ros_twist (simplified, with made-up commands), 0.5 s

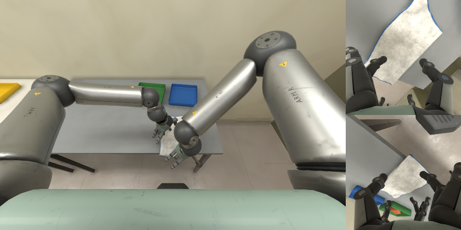R 348 -58 88, 28 0 -96, -64 74 -18, 74, tips 0 -47 145, 23 102 129, 0 45 147, -23 102 129. L 476 23 88, 22 -20 -96, 58 -76 29, 74, tips 0 47 145, 23 -98 133, 0 -45 147, -23 -102 129. Base. Head 0 53. Camera 129 1 692, 60 0 -80, 0 -100 0

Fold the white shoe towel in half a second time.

right_twist: {linear: {x: -0.002, y: 0.009, z: -0.002}, angular: {x: -0.08, y: -0.24, z: 0.65}}
right_gripper: {position: 0.074}
right_thumb: {thumb_x: 0.000, thumb_y: 0.000, thumb_z: 0.000}
right_index: {index_x: 0.000, index_y: 0.000, index_z: 0.000}
right_middle: {middle_x: 0.000, middle_y: 0.000, middle_z: 0.000}
right_ring: {ring_x: 0.000, ring_y: 0.000, ring_z: 0.000}
left_twist: {linear: {x: -0.121, y: 0.062, z: -0.003}, angular: {x: -0.27, y: -0.07, z: 0.58}}
left_gripper: {position: 0.075}
left_thumb: {thumb_x: 0.000, thumb_y: 0.000, thumb_z: 0.000}
left_index: {index_x: 0.000, index_y: 0.002, index_z: 0.003}
left_middle: {middle_x: 0.000, middle_y: 0.000, middle_z: 0.000}
left_ring: {ring_x: 0.000, ring_y: 0.000, ring_z: 0.000}
cmd_vel: {linear: {x: 0.000, y: 0.000}, angular: {z: 0.000}}
head: {pan: 0.00, tilt: 0.00}
